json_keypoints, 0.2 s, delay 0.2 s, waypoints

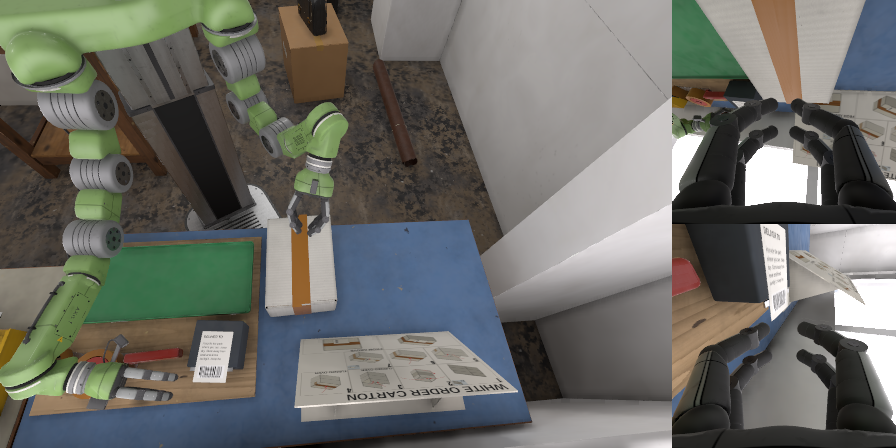R 705 -307 916, 58 74 -34, 21 27 94, 30, tips 19 -23 146, 18 23 147, -18 23 146, -18 -23 147. L 562 128 1019, 43 -49 -76, 63 76 -14, 13, tips 18 15 147, 18 -15 147, -18 -15 146, -18 15 146. Base. Camera 891 -32 1713, -38 29 -88, 53 84 5
{"right": {"points": [635.7, -395.6, 956.8, 700.1, -313.5, 892.4, 710.6, -300.1, 939.5], "thumb": [18.8, -22.9, 146.4], "index": [18.4, 23.2, 146.6], "middle": [-18.4, 23.0, 146.4], "ring": [-18.4, -22.8, 146.5]}, "left": {"points": [510.8, 187.7, 1110.0, 572.8, 141.2, 1016.9, 551.7, 115.8, 1021.6], "thumb": [18.4, 14.7, 146.8], "index": [18.4, -14.7, 146.7], "middle": [-18.4, -14.6, 146.5], "ring": [-18.4, 14.8, 146.4]}, "base": [0.0, 0.0, 0.000]}

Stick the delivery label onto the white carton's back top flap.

{"right": {"points": [655.2, -366.5, 931.9, 718.9, -284.0, 867.3, 729.4, -270.4, 914.6], "thumb": [18.8, -23.1, 146.4], "index": [18.4, 23.2, 146.1], "middle": [-18.4, 23.2, 146.3], "ring": [-18.4, -23.0, 146.1]}, "left": {"points": [511.2, 187.4, 1110.1, 573.3, 141.5, 1016.7, 551.9, 115.6, 1021.4], "thumb": [18.4, 15.0, 146.9], "index": [18.4, -15.0, 146.9], "middle": [-18.4, -15.0, 146.6], "ring": [-18.4, 15.4, 146.6]}, "base": [0.0, 0.9, 0.000]}
